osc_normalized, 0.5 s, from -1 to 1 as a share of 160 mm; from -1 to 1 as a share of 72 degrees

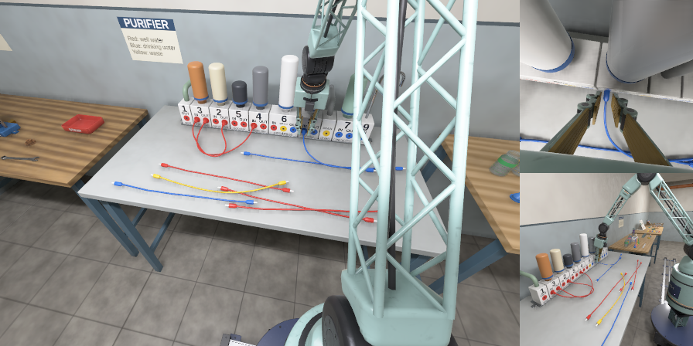R 762 -356 71, 22 -15 -96, -57 -82 0, 27. Base. Head -24 45. Camera 55 177 651, 65 -29 -70, -41 -91 0

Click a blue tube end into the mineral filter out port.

[-0.388, -0.202, 0.310, 0.001, 0.002, -0.186, 0.69, 0.000, 0.000, 0.000, 0.000, 0.000]
